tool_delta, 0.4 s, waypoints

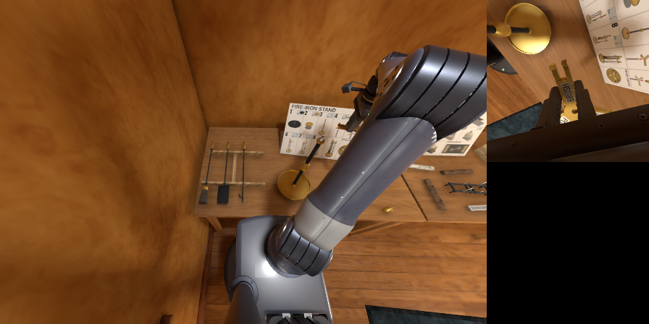R 421 461 463, 0 100 0, 25 0 97, 21. Base. Head 0 57. Camera 835, 0 84 54, 100 0 0

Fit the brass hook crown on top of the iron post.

R498501500500500500479 B500515500
